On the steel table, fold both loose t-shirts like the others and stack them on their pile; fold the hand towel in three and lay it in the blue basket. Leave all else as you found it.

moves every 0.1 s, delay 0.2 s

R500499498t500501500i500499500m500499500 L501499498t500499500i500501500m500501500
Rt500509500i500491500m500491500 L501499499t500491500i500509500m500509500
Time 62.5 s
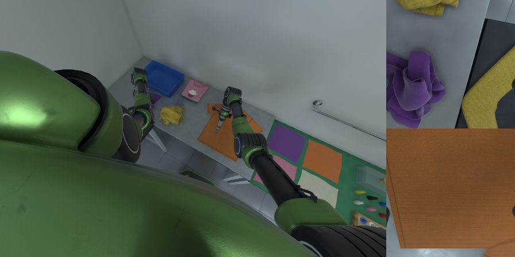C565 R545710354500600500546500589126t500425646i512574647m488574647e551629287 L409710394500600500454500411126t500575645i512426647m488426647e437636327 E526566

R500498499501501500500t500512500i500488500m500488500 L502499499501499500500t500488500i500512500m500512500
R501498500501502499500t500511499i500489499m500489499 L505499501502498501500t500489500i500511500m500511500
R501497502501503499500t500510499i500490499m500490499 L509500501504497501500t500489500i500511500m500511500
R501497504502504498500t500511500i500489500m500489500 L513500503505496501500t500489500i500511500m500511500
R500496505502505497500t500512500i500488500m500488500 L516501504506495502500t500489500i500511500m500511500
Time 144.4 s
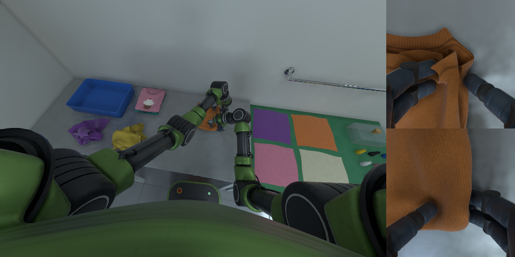C561 R531692354485598516593519470024t500479646i512519647m488521646e551656255 L541693390485597519596519479024t500521645i512480647m488479647e482622312 E505562

R495501500t500506500i500494500m500496500 L494501500t500495500i500505500m500505500
R495501500t500506499i500494499m500495500 L495502500t500495500i500505500m500505500
R495501500t500507499i500494499m500495500 L495502500t500495500i500506500m500504500
Rt500501500i500494500m500495500 Lt500495500i500506500m500504501
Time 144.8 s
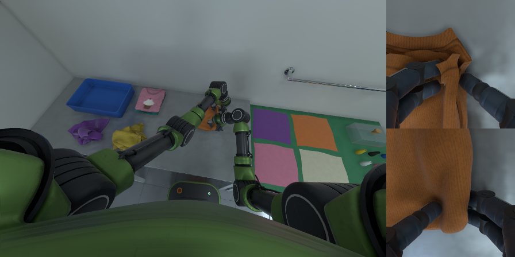C561 R530692354485598516593519469016t500483646i512515647m488518647e551656255 L539693390485597520596519479015t500517645i512485647m488484646e482623312 E505562

Ri500494500m500494500 Lt500494499i500506499m500504500
Ri500494499m500493499 Lt500494499i500507499m500505500
Rt500501499i500492499m500493499 Lt500499499i500507499m500501500
Rm500493499 Li500507499
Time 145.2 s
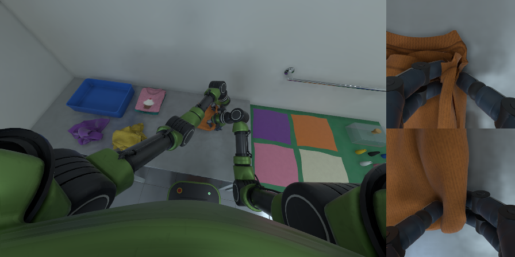C561 R529692355485598516593519470011t500484646i512511648m488514648e550656256 L538692390485597520596519479008t500513646i512489648m488487647e481623313 E505562

Ri500493499m500493499 Li500508498
Rt500502500i500492499m500493499 Li500509499
Ri500495499m500492499 Lt500494498i500506497m500503499
Rt500502499i500498498 Lt500487495i500510495m500508497
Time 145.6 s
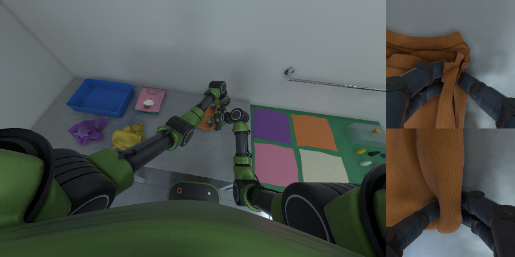C561 R529692355485598516593519470009t500483646i512507648m488510648e550656256 L538692390485597519596519479008t500515646i512492648m488487647e481623313 E505562

Ri500498498m500492498 Lt500481492i500515492m500513495
Rt500510496i500491496m500492496 Lt500482491m500513495
Rt500517494i500485495m500488494
Rt500521491i500482492m500485492
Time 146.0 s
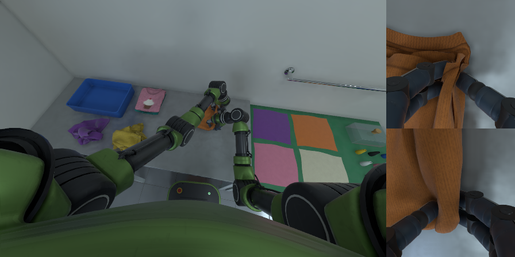C561 R529692355485598516593519470008t500481646i512506647m488506648e550656255 L538692390485597520596519479004t500512645i512493647m488489646e481623313 E505562

hold
hold
R499500499t500519492 L499501498
R499498499 L499499498500500499500
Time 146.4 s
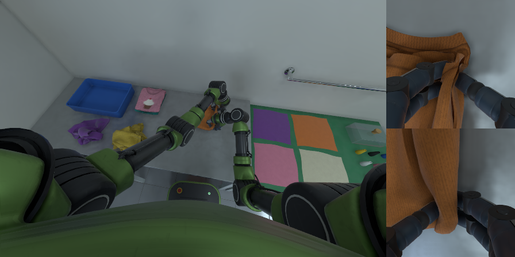C561 R529692355485598516593519470004t500483645i512504647m488506647e550656255 L538692390485597520596519479004t500512645i512493647m488489646e481623313 E505562

R499495499 L498496499500501498500
R498491499501500499500 L497492499500501497500
R498486500502500499500 L496487500500501497500
R497482500502501499500 L496482500500501496500
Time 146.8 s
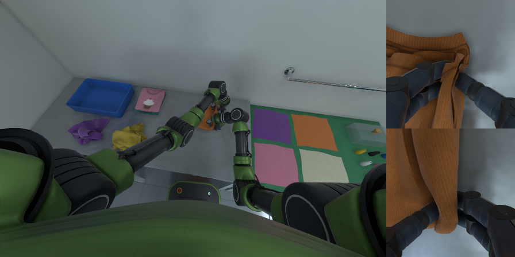C561 R529692355485598516593519470004t500483645i512504647m488506647e550656255 L538692390486597520596518479003t500512645i512493647m488489646e481624312 E505562

R496478500503501499500 L495477500501501495500
R494475500503501498500 L494474500501502494500
R493471500503500498500 L493471500500502493500
R492469500504500498500 L492469500500502493500
